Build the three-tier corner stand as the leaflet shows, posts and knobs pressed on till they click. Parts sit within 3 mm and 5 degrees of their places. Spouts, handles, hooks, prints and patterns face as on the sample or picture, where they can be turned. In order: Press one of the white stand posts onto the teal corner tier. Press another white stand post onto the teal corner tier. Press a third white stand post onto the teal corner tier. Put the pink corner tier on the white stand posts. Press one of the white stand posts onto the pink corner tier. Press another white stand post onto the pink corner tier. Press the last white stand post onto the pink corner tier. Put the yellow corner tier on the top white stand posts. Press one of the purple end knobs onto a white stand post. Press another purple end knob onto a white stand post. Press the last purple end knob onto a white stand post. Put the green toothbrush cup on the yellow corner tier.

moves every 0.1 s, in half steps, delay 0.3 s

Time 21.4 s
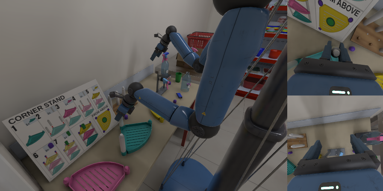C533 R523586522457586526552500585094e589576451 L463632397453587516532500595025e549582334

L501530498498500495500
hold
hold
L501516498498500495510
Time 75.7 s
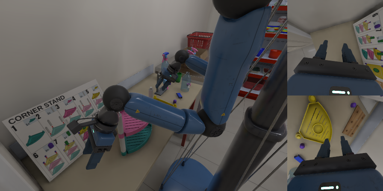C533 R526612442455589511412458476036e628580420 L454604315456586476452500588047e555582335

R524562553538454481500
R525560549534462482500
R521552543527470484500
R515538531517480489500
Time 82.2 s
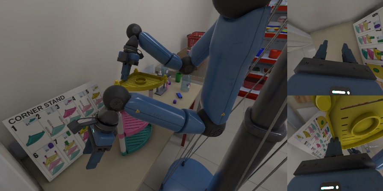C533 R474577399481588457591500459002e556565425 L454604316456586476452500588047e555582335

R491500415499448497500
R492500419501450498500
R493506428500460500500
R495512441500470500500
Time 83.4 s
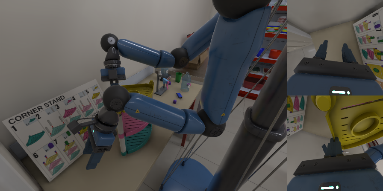C533 R471583369508588454599500517002e542551411 L454604316456586476452500588047e555582335

R500510500
R500508500
hold
hold
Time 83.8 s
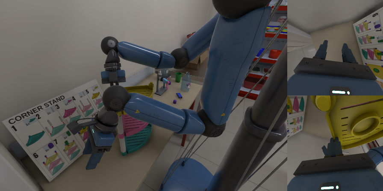C533 R471586368508588454599499517002e542552411 L454604315456587476452500588047e555582335

hold
R500500500500500500524
hold
hold
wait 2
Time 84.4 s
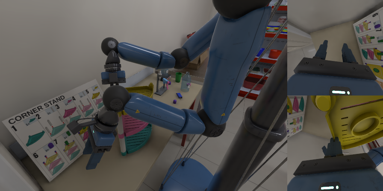C533 R471586369508588453599500517002e542552411 L454604315456587476452500588047e555582335

hold
hold
hold
hold
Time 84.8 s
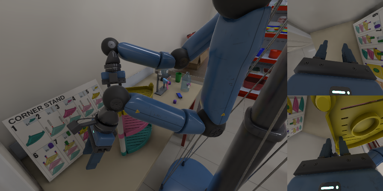C533 R471586369508588453599500517026e542552411 L454604315456586476452500588047e555582335

R502498501
hold
R502498501
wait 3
R500480500
R499460502502500501500
R492464518503502503500
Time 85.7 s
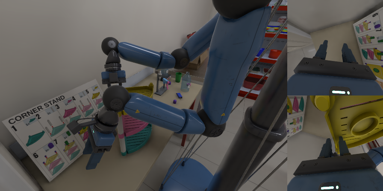C533 R471586369508588453599500517026e543552411 L454604315456586476452500588047e555582335

R486476540502502507500
R489478570503500516500
R493476593505498523516
R507482602507496530500
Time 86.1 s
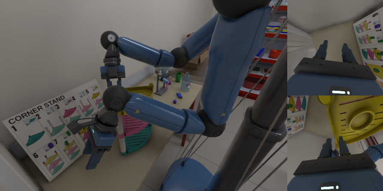C533 R469579371506589455599501516026e541551412 L454604315456587476452500588047e555582335

R521492605510496533500
R527504605513494536500
R530510603517494537500
R533512600520494539500
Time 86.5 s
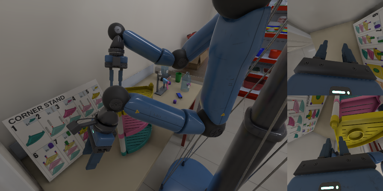C533 R470575395486590459596523518040e549559421 L454604316456587476452500588047e555582335

R536514599525494538500
R538516600527494537500
R540516598530494536500
R545516598536496531500
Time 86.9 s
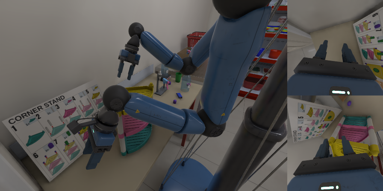C533 R477578418461588471584546528042e566571428 L454604315456587476452500588047e555582335

R549516597539500528500
R550516595540502524500
R552516596542502519500
R551518598542504512500
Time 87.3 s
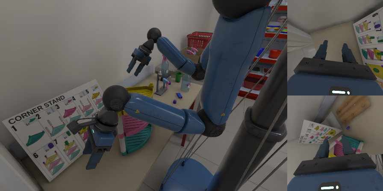C533 R487581440440580492570557544042e586579429 L454604316456587476452500588047e555582335

R552518600542506508500
R552518600540510501500
R553518599537512496500
R555518599535512491500
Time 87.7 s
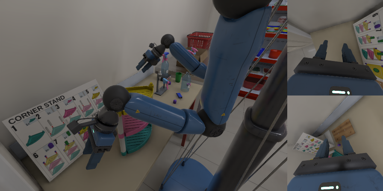C533 R497584459432572514565550558042e603582426 L454604315456587476452500588047e555582335

R557520600531514485500
R558524596525516481500
R560528595520516477500
R564534590512516477500
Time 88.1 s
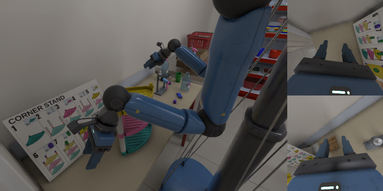C533 R509588481437568539571530564042e610582424 L454604315456586476452500588047e555582335

R566538584505518479500
R570544579498522482500
R573548572491526484500
R577552567486526487500
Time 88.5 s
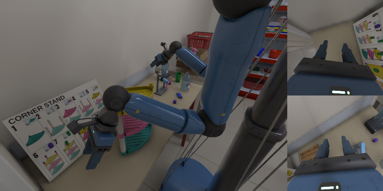C533 R523595502454570554581509557042e609582424 L454604315456587476452500588047e555582335

R576554562485526488500
R575558558486524491500
R572562554488524492500
R565572552490522492500
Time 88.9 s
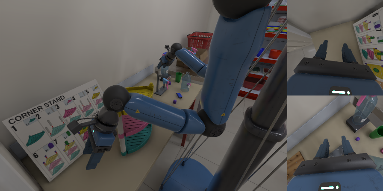C533 R539606518472579555591503541042e606582428 L454604315456587476452500588047e555582335

R554578546491518495500
R542574538494514498500
R532566530498510499500
R521548520500508500500
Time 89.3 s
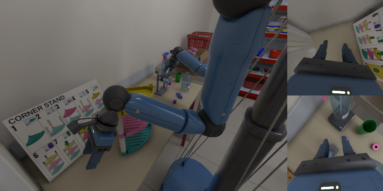C533 R555621530486585552597500525042e604582432 L454604315456587476452500588047e555582335

R511530510
R505514504
hold
hold
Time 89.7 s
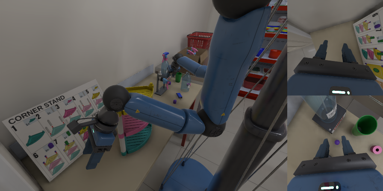C533 R561634536490586551598500518042e603581435 L454604316456586476452500588047e555582335

hold
hold
R496524499
R494548500498500499500
R497556501
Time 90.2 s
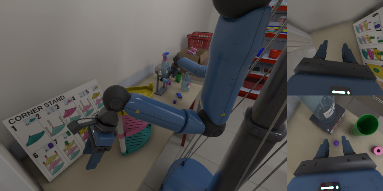C533 R561635536490585551598500518042e603581435 L454604315456586476452500588047e555582335

R500552500500500500483
R500540500
R500528500
R501514498
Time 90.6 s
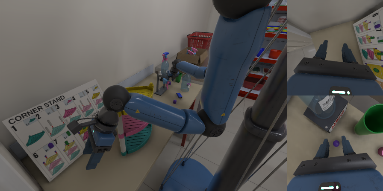C533 R560646536491586550598500518042e602581437 L454604315456587476452500588047e555582335

hold
hold
R500498500500500500475
hold
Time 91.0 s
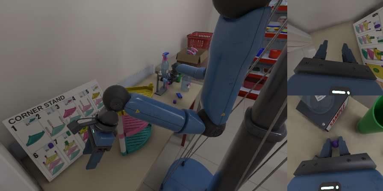C533 R560650536491586550598500518025e602581437 L454604315456586476452500588047e555582335

hold
hold
R500480500
R500456500
R500436494
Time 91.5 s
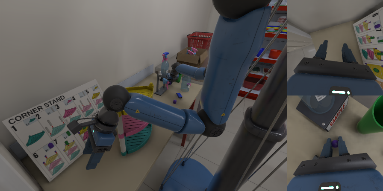C533 R560650536491586550598500518023e602581437 L454604315456586476452500588047e555582335

R499422485
R493412470500496500500
R490410454500492500500
R486414442500490500500
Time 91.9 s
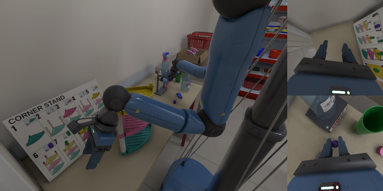C533 R560637534490586550598500518023e603581434 L454604316456586476452500588047e555582335

R481422432500488500500
R475430424500484500500
R473438419498482499500
R470442416498480499500
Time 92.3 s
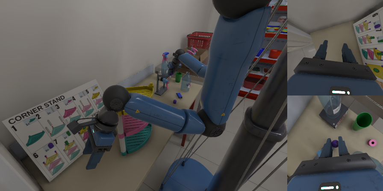C533 R557617522487586550597500525023e607582426 L454604315456586476452500588047e555582335

R466446414500478500500
R462452413500474500500
R459454410498472499500
R457456409498470499500
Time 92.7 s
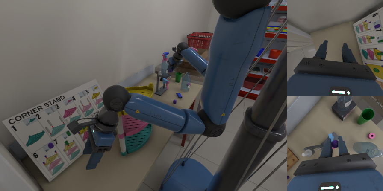C533 R551604504480586548592500539023e613582420 L454604315456586476452500588047e555582335

R453460410497468501500
R451462409497468501500
R449464408500466500500
R445466409500464500500
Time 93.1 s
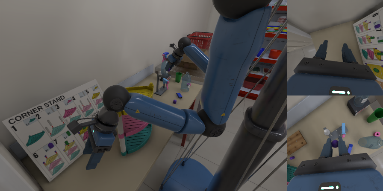C533 R542594484470586542581500559023e617582418 L454604315456586476452500588047e555582335

R442468410498464499500
R442468410498464499500
R440470411497464501500
R438472411497466501500
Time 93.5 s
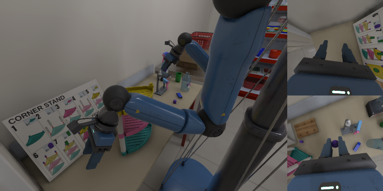C533 R529585461460586531561499580023e615582422 L454604315456586476452500588047e555582335

R435472412500468500500
R433472413500468500500
R430476415498470499500
R429476416497474501500
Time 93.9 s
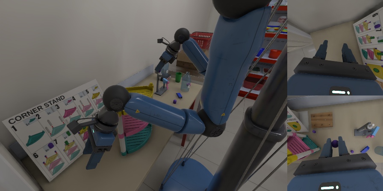C533 R518580444454586522542499591023e604582424 L454604315456586476452500588047e555582335

R429476418499476502500
R428478420500478500500
R426480421500478500500
R422484425497480501500
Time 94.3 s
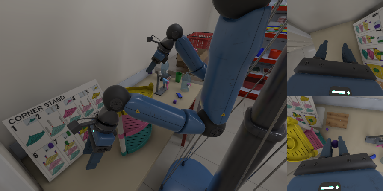C533 R503574426450586512523500597023e589580423 L454604315456586476452500588047e555582335

R421486428497484501500
R429490437500488500500
R438496451499490502500
R458504469499494502500
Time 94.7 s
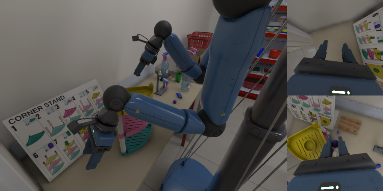C533 R486571409449586504508500600023e573575417 L454604315456586476452500588047e555582335

R476508483
R491506495
R498502499
hold
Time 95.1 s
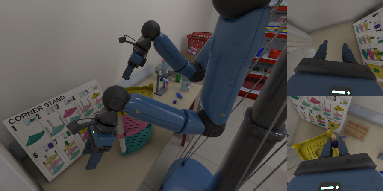C533 R476571401449586502503500600023e567571414 L454604315456587476452500588047e555582335

hold
hold
R483502494
R467504486
R459508484500498500500
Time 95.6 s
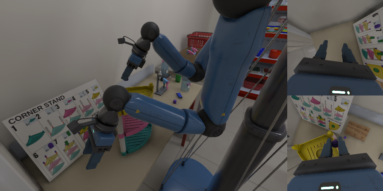C533 R476572401449586502503500600023e567571414 L454604315456586476452500588047e555582335

R459512484
R469514487500500500500
R482512492
R493510496
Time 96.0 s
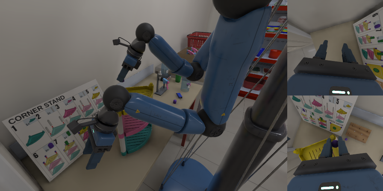C533 R469573398449586501503500600023e562568412 L454604315456586476452500588047e555582335

R499508497
R500512500
R500518500
R500520500
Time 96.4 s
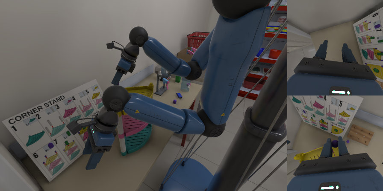C533 R465576396449586502503500600023e561568412 L454604315456586476452500588047e555582335

R500520500
R500518500
R502518501
R500524500
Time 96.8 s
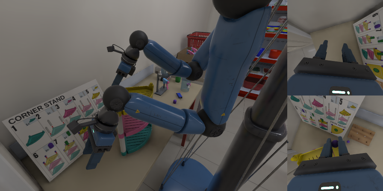C533 R465580396449586502503500600023e562569412 L454604315456587476452500588047e555582335

R500530500
hold
hold
R500516500500500494510
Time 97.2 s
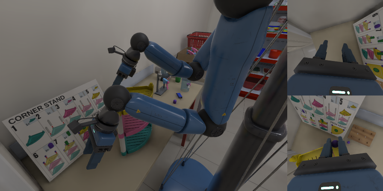C533 R465580396447585502503500600023e563569412 L455604315456586476452500588047e555582335

R500504500499500496519
R500502500
hold
hold
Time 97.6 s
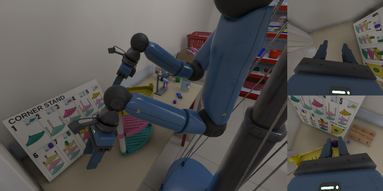C533 R465580396448586502503500600023e563569412 L455604315456586476452500588047e555582335

hold
hold
hold
hold
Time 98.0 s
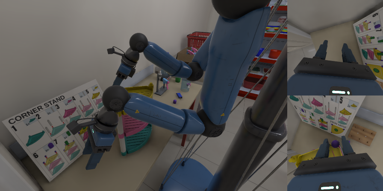C533 R465581396449586501503500600042e563569412 L454604315456587476452500588047e555582335

hold
R500480500
R500462500496506499500
R502464505484524499500
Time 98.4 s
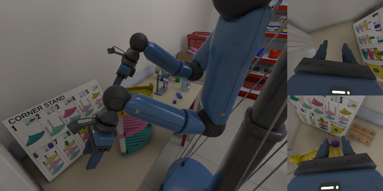C533 R465581396449586501503500600042e563569412 L454604315456586476452500588047e555582335

R502474511470544500500
R502482518464554500500
R505492523463558498500
R506498525463558498500
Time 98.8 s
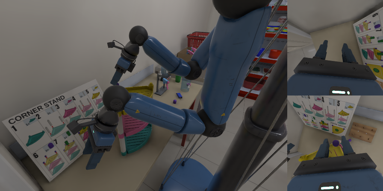C533 R465574397449586500521512597042e560567412 L454604315456587476452500588047e555582335

R505504523462558500500
R505508521462560500500
R504510518461560497500
R504512518461558497500
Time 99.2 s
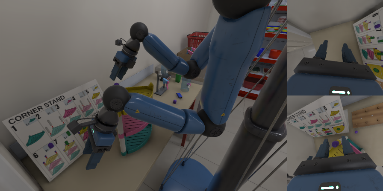C533 R466573402450586497560537571042e560568415 L454604315456587476452500588047e555582335

R503512516461558495500
R504514514461560495500
R504514512461558495500
R504514512461558495500
